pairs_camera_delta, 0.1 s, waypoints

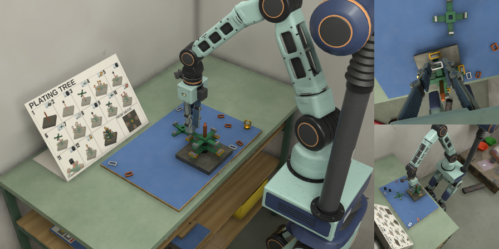R 19 0 1672, 1 79 61, 61 -49 62, 29. Base. Camera 1156, 0 -79 -61

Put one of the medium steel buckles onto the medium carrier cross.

position x=-1 y=+6 z=+5 rotation rx=+0.1 ry=-0.3 rz=-0.1 grip=-6 | base forward=+0 left=+1 turn_left=+0.0
